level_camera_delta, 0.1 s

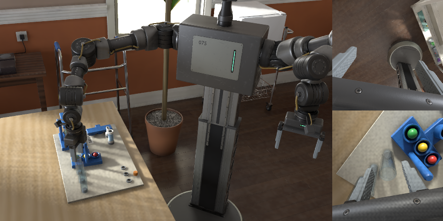R -343 978 1235, 0 100 0, 23 0 97, 52. L 453 713 962, 0 100 0, -92 0 39, 110. Base. Camera 1091, 2 52 86, 100 -4 0

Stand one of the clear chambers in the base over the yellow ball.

R500508500500500500500 L501500500 B500500500
